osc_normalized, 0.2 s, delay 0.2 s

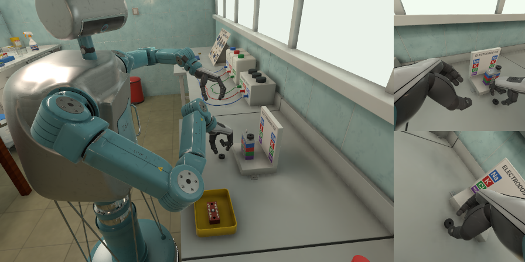R 472 13 44, 0 0 -100, 96 29 0, 19, tips 15 23 124, 15 71 125, 6 43 74. L 466 185 193, 0 -65 -76, -100 0 0, 43, tips 15 -17 125, 21 -75 125, 4 -76 126. Base. Camera 351 -695 561, 4 86 -51, 100 -8 -6

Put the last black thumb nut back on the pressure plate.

[0.001, 0.003, -0.052, 0.000, 0.000, 0.000, 0.58, 0.000, 0.000, 0.000, 0.000, 0.000, 0.000, 0.000, 0.000, 0.000, 0.000, 0.000, 0.000, 0.000, 0.000, 0.000, 0.08, 0.000, 0.000, 0.000, 0.000, 0.000, 0.000, 0.000, 0.000, 0.000, 0.000, 0.000, 0.000]
